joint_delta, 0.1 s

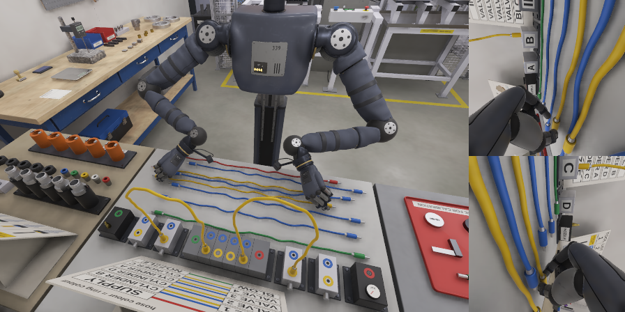R joints 34 54 -75 116 -11 -96 49, 454 -361 12, 5 -76 -64, 100 3 5, 2, tips 14 35 124, 16 59 125, 7 45 64, -10 42 57, -22 42 51. L joints 31 39 -72 116 -18 -107 41, 452 263 22, 8 76 -64, -100 6 -5, 10, tips 15 -29 125, 15 -64 125, 7 -44 74, -10 -40 66, -21 -39 60. Torso joints 764. Base. Camera 940 94 674, -69 -20 -70, -24 97 -4

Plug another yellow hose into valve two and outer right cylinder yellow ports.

R500500500499500501500498t502507498i501493497m500500499r500500500l501499501 L493498496486494514509499t501500500i500500500m500500500r500500499l500500500 B500500500
